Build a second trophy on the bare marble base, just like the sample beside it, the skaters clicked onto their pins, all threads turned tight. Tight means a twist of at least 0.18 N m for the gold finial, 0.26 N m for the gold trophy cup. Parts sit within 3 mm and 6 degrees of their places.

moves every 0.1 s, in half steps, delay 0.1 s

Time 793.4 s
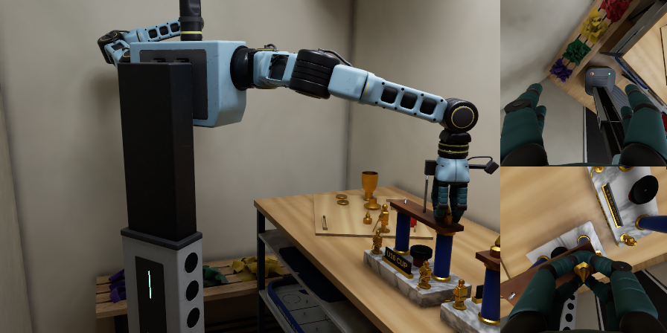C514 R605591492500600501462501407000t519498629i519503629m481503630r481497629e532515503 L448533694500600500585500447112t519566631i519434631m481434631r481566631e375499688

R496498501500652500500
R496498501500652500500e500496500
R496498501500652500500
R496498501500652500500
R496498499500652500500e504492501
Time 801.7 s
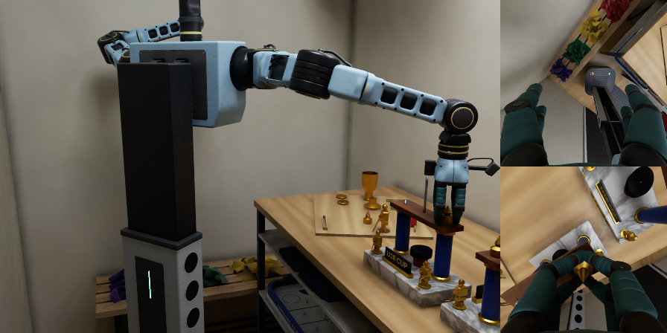C514 R605591492500600500453500412000t520498630i519504631m481501630r481496630e532515503 L448533694500600500585500447112t519566631i519434631m481434631r481566631e375499688

R498498500500652500500e502494500
R498498500500652500500e502496500
R498498500500652500500
R498498500500652500500e504494501
R498498500500652500500
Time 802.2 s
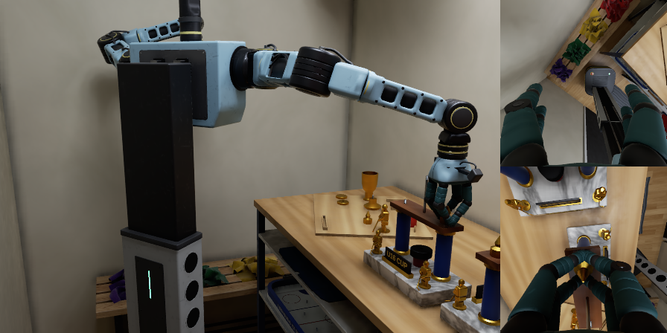C514 R605592492501600500400501501000t520498630i519504631m481501630r481496630e532514503 L448533694500600500585500447112t519566631i519434631m481434631r481566631e375499688

R498498500500652500500e504494501
R498498500500652500500
R498498498500652500500
R498498498500652500500e507490503
R498498498500652500500
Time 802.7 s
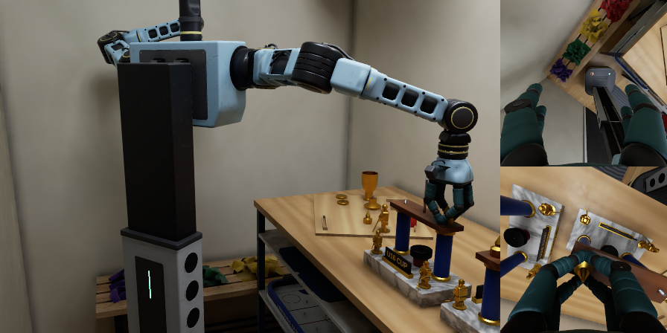C514 R605592492500600499454501589000t520499630i519505631m481502630r481496630e533512503 L448533694500600500585500447112t519566631i519434631m481434631r481566631e375499688

R498498498500652500500e502496502
R498498498500652500500
R496498499502652500500t499507496i500485492m500488493r500512494
R496498501502652500500r500511494e507488503
R496498501500648500500m500487493r500512494
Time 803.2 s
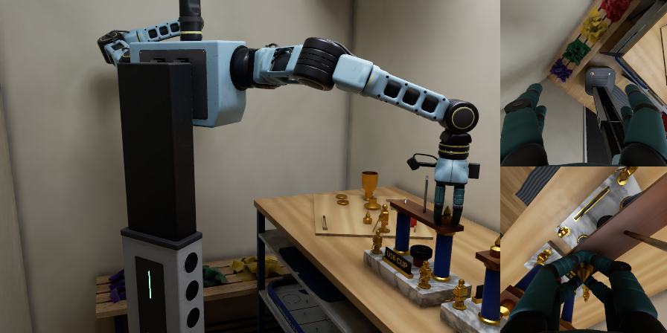C514 R605592492500600500558500582000t520499630i519505631m481502630r481496630e535510504 L448533694500600500585500447112t519566631i519434631m481434631r481566631e375499688

R496498501500628500500t499509495i500483490m500485491r500514492e502492502
R496498501500600500500i500482490r500515492
R496498501500562500500t499504497i500489493m500491494r500509495
R496498501500532500500t499494500i500501498m500504499r500498499
Rt499487502i500510500m500513501r500490501
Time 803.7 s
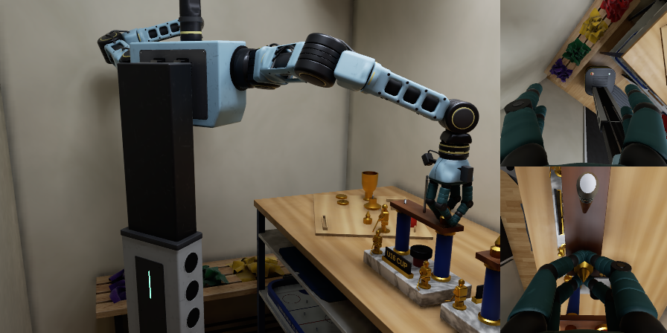C514 R605592492499600500596501528000t520498629i519504630m481502630r481496629e535508504 L448533694500600500585500447112t519566631i519434631m481434631r481566631e375499688

Rt499485502i500512501m500514501r500488502
Rt499487502i500513501m500514502r500487502
Rt500495500i500507500r500493501
Ri500502500m500503500r500498500
R500498498500496500500t500502500i500499500m500499500
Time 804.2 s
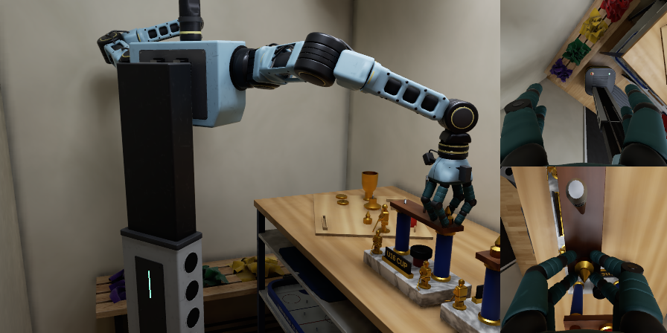C514 R605592493499600500596501527018t519483631i519517631m481517631r481483631e535508504 L448533694500600500585500447112t519566631i519434631m481434631r481566631e375499688

R498498498500476500500
R498498500500448498500
R498498500500410498500e491512496
R498498500500380500500
R498498500500360500500
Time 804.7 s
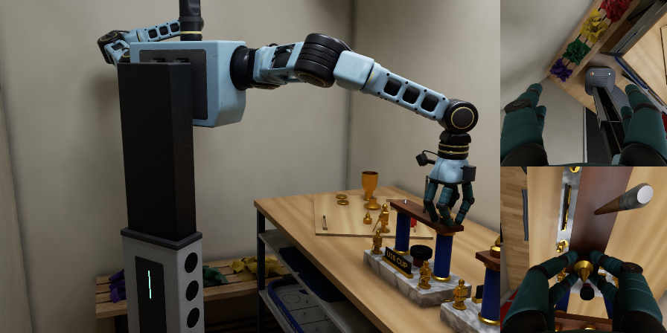C514 R605591492500600500582500557015t519484631i519516631m481516631r481484631e535508504 L448533694500600500585500447112t519566631i519434631m481434631r481566631e375499688

R498498500500350500500e495514497
R498500500500348500500
R498500500500348500500
R496498499500348500500e495514497
R496498499500348500500
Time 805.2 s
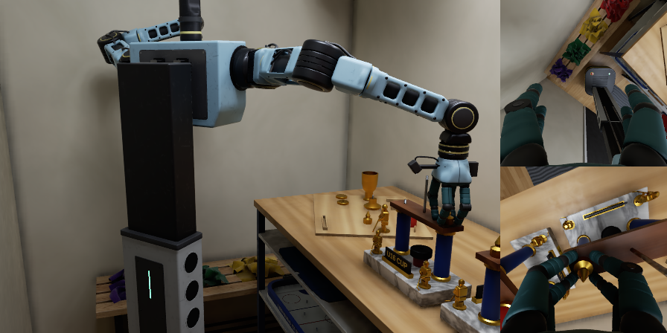C514 R605592492500600500480500598015t519485631i519516631m481515631r481484631e534511504 L448533694500600500585500447112t519566631i519434631m481434631r481566631e375499688

R496498499500348498500
R498498500500348498500e495510497
R498498500500348498500
R498498500500348500500
R498500500500348500500e498508498
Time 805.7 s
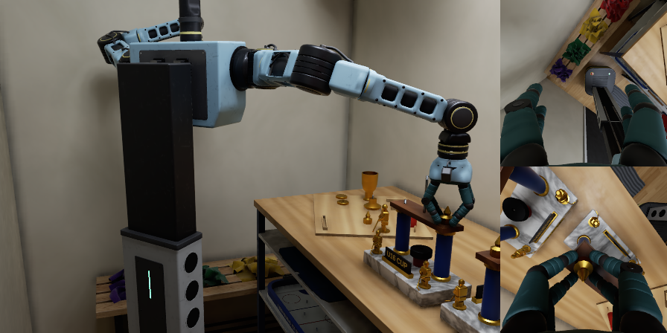C514 R605591492500600500404500527015t519485631i519516631m481515631r481484631e533513503 L448533694500600500585500447112t519566631i519434631m481434631r481566631e375499688

R498500500500348500500
R498498500500348498500e496512501
R498498498500348498500
R496498501500348498500e498508498
R496498501500348500500
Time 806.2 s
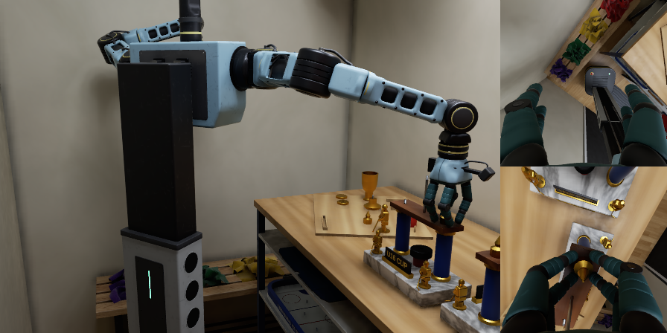C514 R605592492500600500431501427015t519485631i519516631m481515631r481484631e532515503 L448533694500600500585500447112t519566631i519434631m481434631r481566631e375499688

R496498501500348500500e496508499
R498500498500348500500
R498500498500348500500
R498498498500348500500e498506500 Le500502502
R498498500500348500500
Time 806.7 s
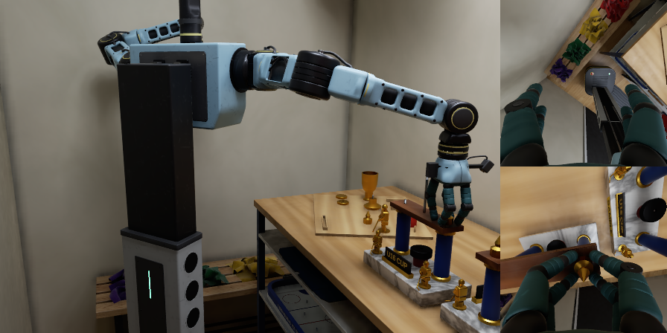C514 R605592492500600500532500405015t519485631i519516631m481515631r481484631e532516503 L448533694500600500585500447112t519566631i519434631m481434631r481566631e375500688

R498498500500352498500
R498498500500374500500e498506500
R498498500500400500500
R498498500500438500500
hold
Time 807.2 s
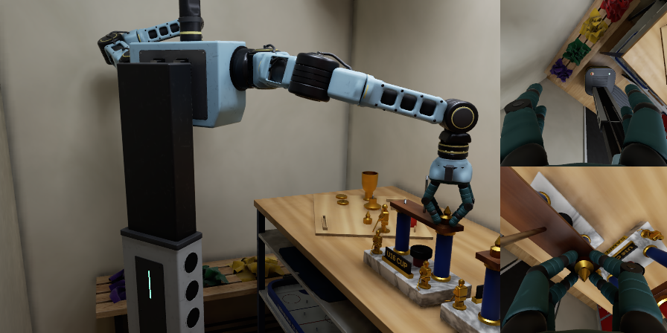C514 R605591492500600500591500458015t519485631i519516631m481515631r481484631e532517503 L448533694500600500585500447112t519566631i519434631m481434631r481566631e375500689

hold
hold
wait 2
Rt500505500i500495500m500495500r500505500
hold
Rt500505500m500495500
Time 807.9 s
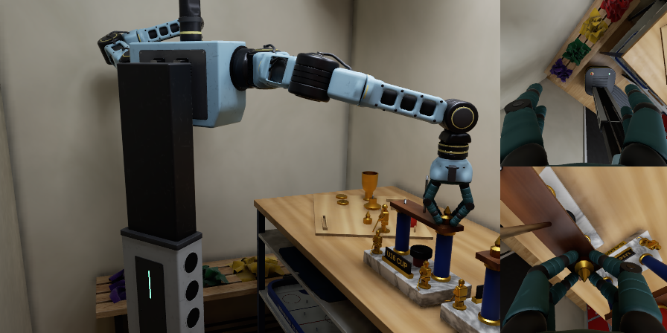C514 R605591492500600500594500466009t519488631i519513631m481513631r481487631e532517503 L448533694500600500585500447112t519566631i519434631m481434631r481566631e375500689

Rt500505500i500495500m500495500r500505500
Rt500505500i500495500m500495500r500505500
Rt500506500m500494500
Ri500499500r500505500
Rt500503499i500496499m500495498r500504499
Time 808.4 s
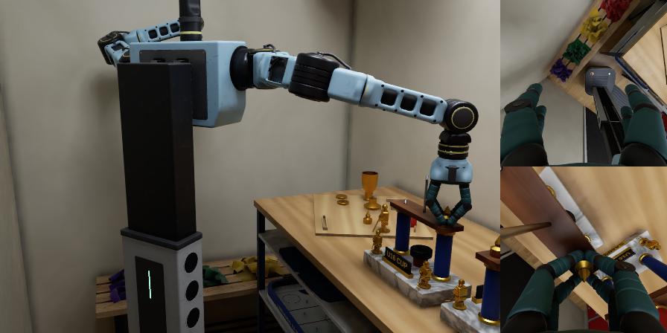C514 R605591492500600500594500466000t519493632i519509631m481508632r481492631e532517503 L448533694500600500585500447112t519566631i519434631m481434631r481566631e375500689

Rt500507495i500488494m500488493r500511494
Rt500512492i500480489m500480488r500519489
R498498500500504500500t500513492i500478487m500479487r500520487
R498498500500522500500r500520488
R496496501500548500500
R496496501500584498500t499509495m500483490r500517490e498500498
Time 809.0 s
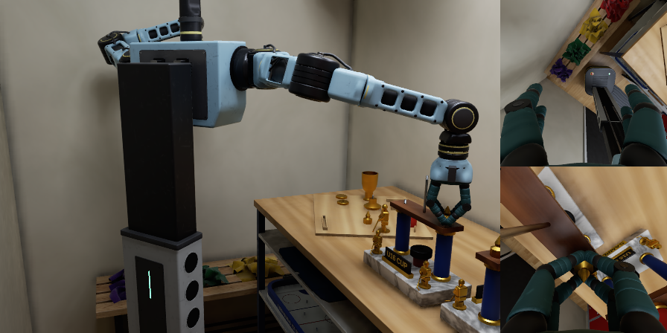C514 R605592492500600500592500460000t519499628i519505629m481502629r481496629e532517503 L448533694500600500585500447112t519566631i519434631m481434631r481566631e375500689

R496496501500614498500
R496496501500634500500
R496496501500644500500e500498500
R496496501500646500500 Le500496498
R496496501500646500500i500482490
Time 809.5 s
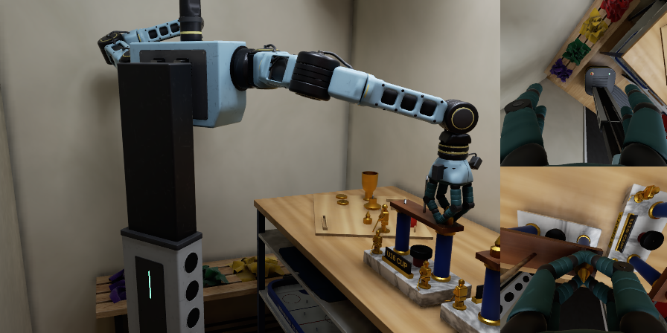C514 R605592492500600500531500405000t519499628i519505629m481502629r481496629e532516503 L448533694500600500585500447112t519566631i519434631m481434631r481566631e375500688

R496496501500646500500e498498500
R496496501500646500500
R496496501500646500500
R496496501500646500500
R496498501500646500500e502492500
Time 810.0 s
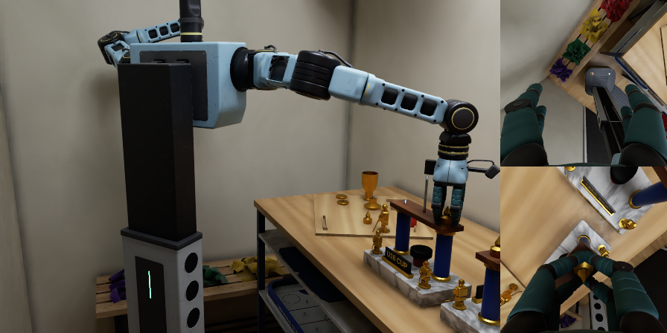C514 R605592492500600500433500426000t519499628i519504630m481502629r481496629e532515503 L448533694500600500585500447112t519566631i519434631m481434631r481566631e375500688

R496498501500646500500
R496498501500646500500e500498500
R496496501500646500500
R496496501498646500500
R496498501500646500500e506492501
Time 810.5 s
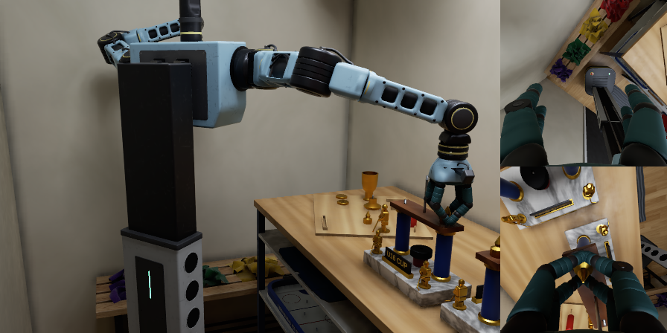C514 R605592492500600500402500521000t519498628i519504629m481502629r481496629e532513503 L448533694500600500585500447112t519566631i519434631m481434631r481566631e375499688

R496498499500646500500
R496498499500642500500e504498501
R496498499500622500500
R496496499500594500500t499510495i500483490m500484490
R496498499500558500500t499503498i500492494m500493495r500508495
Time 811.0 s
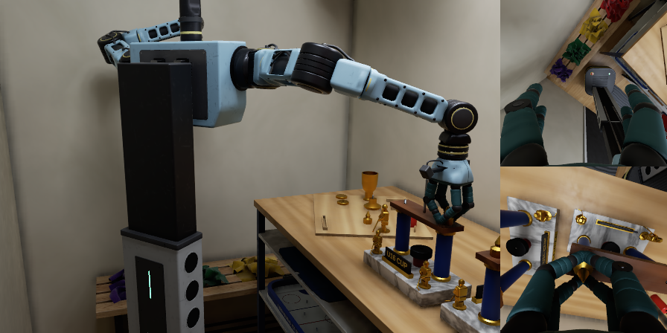C514 R605592493500600500462500593000t519497629i519504629m481502629r481496629e533512503 L448533694500600500585500447112t519566631i519434631m481434631r481566631e375499688

Rt499489501i500508500m500509500r500492500
Rt499480502i500520502m500521502r500479502
R496496499t499478502i500524503m500523502r500476503
Rt500484501i500523502m500521502r500477502
Rt500494501i500510501m500509501r500489501
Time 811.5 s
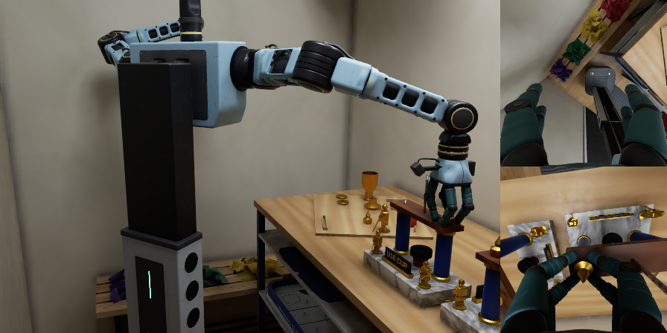C514 R605592492500600500480500598020t518480631i519517630m481517631r481483630e533512503 L448533694500600500585500447112t519566631i519434631m481434631r481566631e375499688

Rt500499500i500503500m500502500r500497500
R500498500500498500500i500498500r500502500
R503500504500488500500t500501500
R506500507500474500500
R510500510500456500500
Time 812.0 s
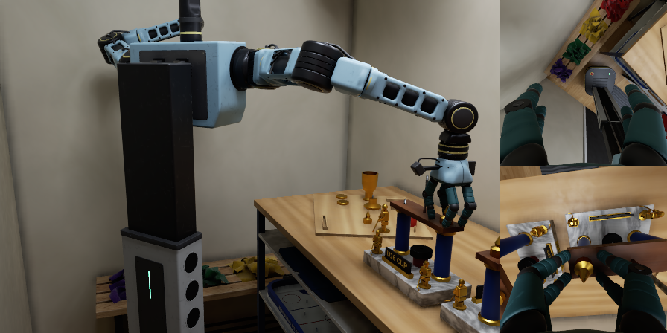C514 R605592493500600500477500597035t518475631i519526631m481526631r481474631e534512504 L448533694500600500585500447112t519566631i519434631m481434631r481566631e375499688

R515500511500446498500e513510503
R515500511500446498500e507512503
R512500510500452498500
R507500507500470500500
R503500504500484500500
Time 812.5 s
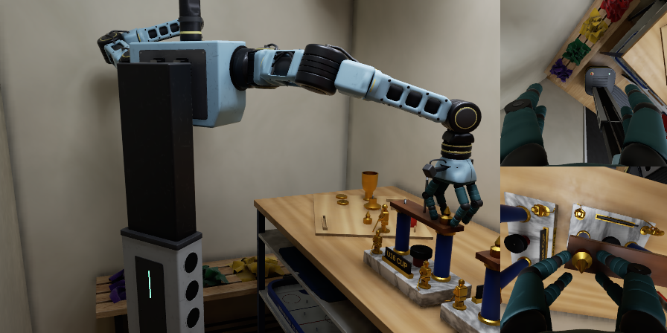C514 R608592495500600500445500583034t518475631i519525631m481525631r481475631e536513504 L448533694500600500585500447112t519566631i519434631m481434631r481566631e375499688

hold
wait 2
R500500500
Rt500505500i500494500m500495500r500505500
Ri500490500m500490500r500510500
R500498500t500505500i500493500
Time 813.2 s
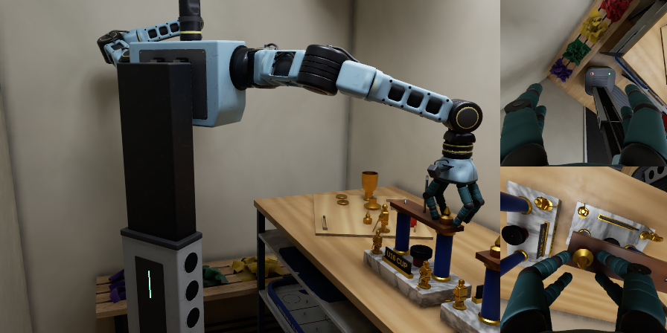C514 R609592495500600500441500581030t518477631i519524631m481524631r481476631e536513505 L448533694500600500585500447112t519566631i519434631m481434631r481566631e375499688

Rt500505500i500495500m500495500r500505500
Rt500501500i500498500m500499500r500501500
Rt500511496i500482493m500485494r500515494
R498500500t500521490i500467483m500471484r500529484
Rt500528485i500458473m500463475r500537475
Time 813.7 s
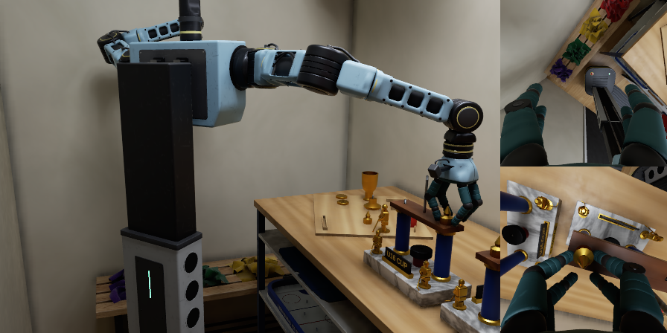C514 R609592495500600500441500581021t518481631i519519631m481511629r481489629e536513505 L448533694500600500585500447112t519566631i519434631m481434631r481566631e375499688

R498498500500502500500i500460474m500473481r500527481
R500498498500512500500t500527486i500459473m500474482r500526482
R500498498500524498500
R501498496500538498500m500474481
R501498494500548498500
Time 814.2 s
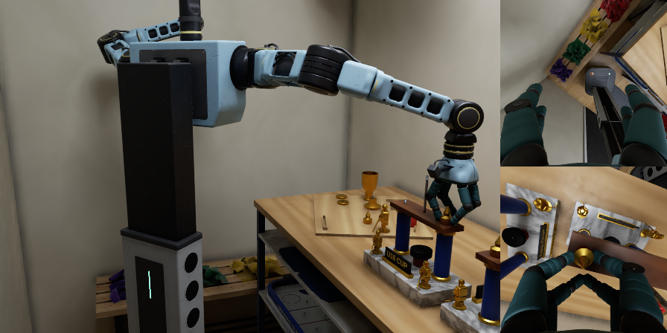C514 R609592495500600500448500585019t518482630i519518631m481505626r481495626e537513505 L448533694500600500585500447112t519566631i519434631m481434631r481566631e375499688

R502498491500556500500
R502498491500560500500
R500498492500560500500i500459474m500474482e504504501
R500498492500560500500
R498498490500560500500
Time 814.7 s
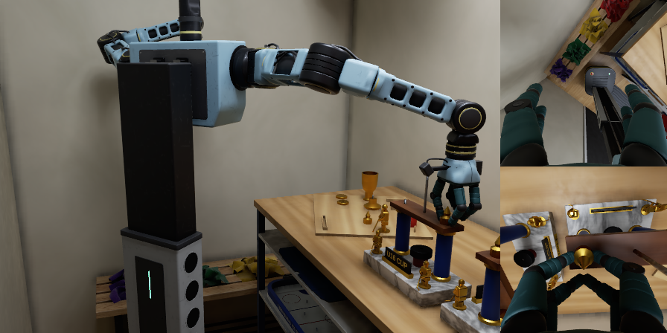C514 R610592493500600500480500598019t518483630i519518631m481505626r481495626e538513505 L448533694500600500585500447112t519566631i519434631m481434631r481566631e375499688

R498498490498558500500
R498498492498552498500t501526487i500460474m500475482
R499498494498544498500i499460475m500475483r500525483
R497498496500528500500
hold
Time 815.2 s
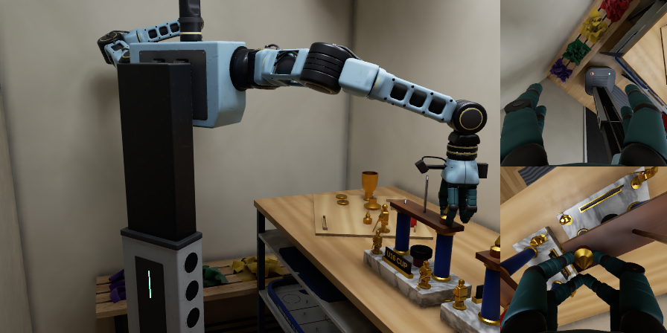C514 R609592491500600500520500598019t517482630i519518631m481505626r481495626e538512505 L448533694500600500585500447112t519566631i519434631m481434631r481566631e375499688

R498498498500506500500
hold
Rt502525488i499461475m500476483r500524483
hold
Rt501513495i499478491m500487493r500513493
